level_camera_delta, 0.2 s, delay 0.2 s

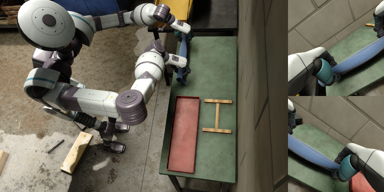R -47 1284 898, 3 100 -1, 98 -3 -20, 12, tips 21 42 153, 29 74 155, 6 75 155. L -6 1285 1136, 2 100 -1, -98 2 18, 12, tips 22 -42 153, 29 -74 154, 6 -74 154. Base. Camera 2190, -18 85 50, 98 21 0

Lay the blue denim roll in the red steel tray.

R489476471500500500489t504535485i500476490m500487494 L489476471500500500489t504465485i500524490m501513495 B500500500
